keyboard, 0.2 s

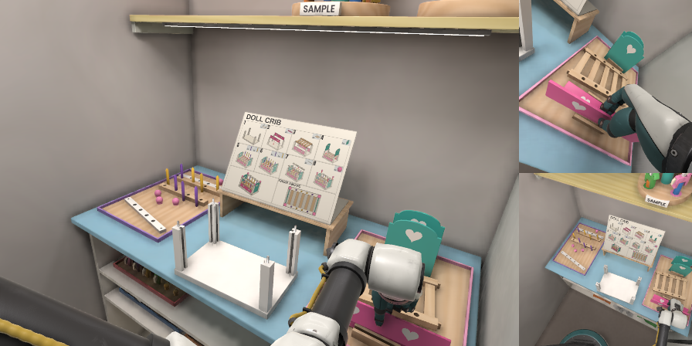R 263 517 482, 0 100 0, 56 0 83, 1, tips 15 38 124, 24 54 125, 6 55 125, -10 42 56, -22 42 51. Base. Camera 601, 1 40 92, 100 -3 0

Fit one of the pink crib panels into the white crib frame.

> a3 r6 w2 x1
